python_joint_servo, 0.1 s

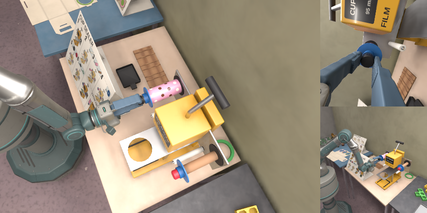R joints 53 49 117 139 79 105, 556 -423 1018, 98 -21 0, 2 10 -99, 31. Torso joints 210. Base. Camera 393 -692 1763, 27 26 -93, 80 -59 7
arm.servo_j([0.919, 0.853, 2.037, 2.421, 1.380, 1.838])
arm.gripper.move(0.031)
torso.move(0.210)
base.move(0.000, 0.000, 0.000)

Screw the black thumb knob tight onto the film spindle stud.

arm.servo_j([0.918, 0.852, 2.037, 2.421, 1.378, 1.839])
arm.gripper.move(0.043)
